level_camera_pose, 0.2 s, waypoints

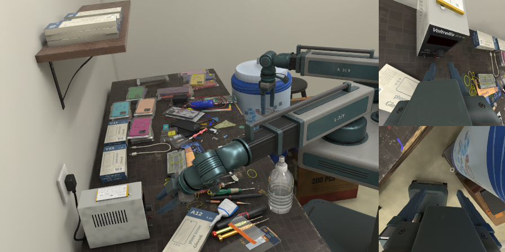R 305 721 1468, 0 100 0, 60 0 80, 80. L -142 655 765, -61 72 33, -12 -49 86, 32. Camera 735, -4 47 88, 100 9 0
R576680617500600500560500580080 L465664441439572533488451586032

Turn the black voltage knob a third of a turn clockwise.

R576681617500600500560500580080
